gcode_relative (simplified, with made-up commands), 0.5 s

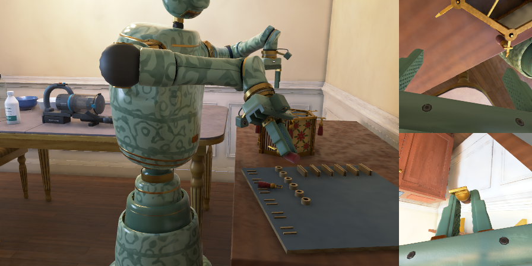R 530 -447 217, 54 -50 -68, 45 85 -27, 15. L 341 392 241, 1 0 -100, -50 -87 0, 110. Base. Camera 607 -1177 435, -34 91 -25, 94 35 1

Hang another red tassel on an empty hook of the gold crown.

T1 G91 G1 X0.0 Y0.0 Z0.0 A0.0 B0.0 C0.0 S11.6
M100 (base) 0.0 3.0 5.0
